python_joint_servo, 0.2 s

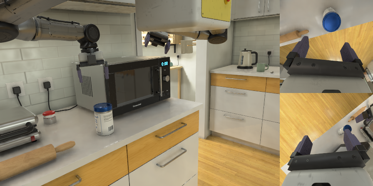R joints 3 66 -10 133 119 -85 81, 265 -250 366, -38 71 -59, 66 66 37, 94. L joints 72 28 -95 117 73 -85 53, 384 60 257, -6 -1 -100, -61 -79 4, 94. Torso joints 711. Base. Camera -266 610 390, 59 -77 -24, -80 -59 -5
right.servo_j([0.044, 1.145, -0.180, 2.319, 2.072, -1.476, 1.410])
right.gripper.move(0.094)
left.servo_j([1.260, 0.496, -1.660, 2.050, 1.275, -1.482, 0.923])
left.gripper.move(0.094)
torso.move(0.711)
base.move(0.000, 0.000, 0.000)

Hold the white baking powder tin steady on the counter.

right.servo_j([0.007, 1.091, -0.206, 2.304, 2.050, -1.401, 1.443])
left.servo_j([1.259, 0.492, -1.674, 2.048, 1.264, -1.477, 0.860])
